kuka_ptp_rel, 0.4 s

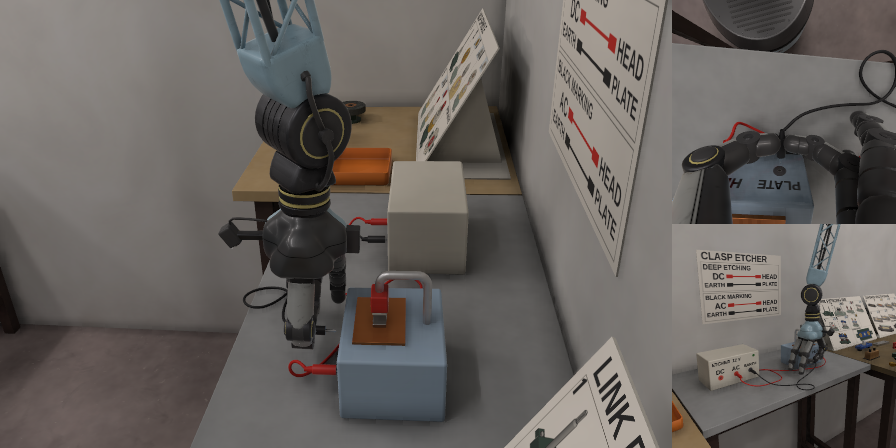R joints 5 43 9 125 -22 16 -51, 555 28 41, -5 0 -100, 26 97 -1, 3, tips 0 -17 156, 30 95 176, 0 10 159, -30 94 176. Torso joints 580. Camera 502 -650 547, 13 88 -46, 99 -17 -5

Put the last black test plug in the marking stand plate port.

PTP_REL {A1 0.22, A2 0.18, A3 0.16, A4 -0.44, A5 0.00, A6 0.31, A7 -0.15}
GRIP(0.0)
SET_thumb({thumb_x 0.0, thumb_y 1.0, thumb_z -0.8})
SET_middle({middle_x 0.0, middle_y 0.6, middle_z 1.3})
